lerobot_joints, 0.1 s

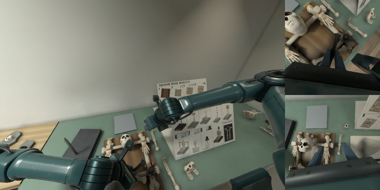R joints 102 50 -111 134 -120 69 76, 412 -148 178, 45 10 -89, 25 -97 2, 61. L joints 68 26 -99 135 -137 76 52, 274 -17 99, 22 -37 -90, -87 -49 -1, 15. Torso joints 492. Base. Camera 116 -22 570, 81 -21 -55, -25 -97 0
{"right_j1.pos": 102.3, "right_j2.pos": 49.9, "right_j3.pos": -111.1, "right_j4.pos": 133.5, "right_j5.pos": -119.7, "right_j6.pos": 68.6, "right_j7.pos": 76.4, "right_grip.pos": 55, "left_j1.pos": 68.3, "left_j2.pos": 26.0, "left_j3.pos": -98.9, "left_j4.pos": 135.3, "left_j5.pos": -137.2, "left_j6.pos": 75.6, "left_j7.pos": 52.4, "left_grip.pos": 14, "t1.pos": 492.5, "forward.pos": 0.0, "left.pos": 0.0, "turn_left.pos": 0.0}

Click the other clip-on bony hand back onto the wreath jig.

{"right_j1.pos": 102.3, "right_j2.pos": 49.8, "right_j3.pos": -111.1, "right_j4.pos": 133.5, "right_j5.pos": -119.7, "right_j6.pos": 68.7, "right_j7.pos": 76.5, "right_grip.pos": 55, "left_j1.pos": 67.4, "left_j2.pos": 28.3, "left_j3.pos": -99.9, "left_j4.pos": 135.5, "left_j5.pos": -138.6, "left_j6.pos": 73.1, "left_j7.pos": 50.7, "left_grip.pos": 0, "t1.pos": 492.4, "forward.pos": 0.1, "left.pos": 0.1, "turn_left.pos": 0.0}
